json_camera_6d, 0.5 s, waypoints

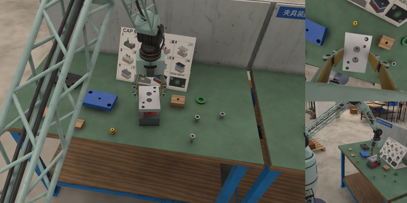R -16 -26 1171, -3 70 72, 100 -1 4, 99. Base. Camera 943, 2 -70 -71
{"arm": {"position": [-0.016, -0.026, 1.171], "rotation": [-0.034, -0.717, 0.697, 0.999, -0.005, 0.043], "gripper": 0.099}, "base": [0.000, 0.000, 0.000]}

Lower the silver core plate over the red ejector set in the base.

{"arm": {"position": [-0.017, -0.020, 1.178], "rotation": [-0.034, -0.718, 0.695, 0.999, -0.006, 0.043], "gripper": 0.090}, "base": [0.000, 0.000, 0.000]}
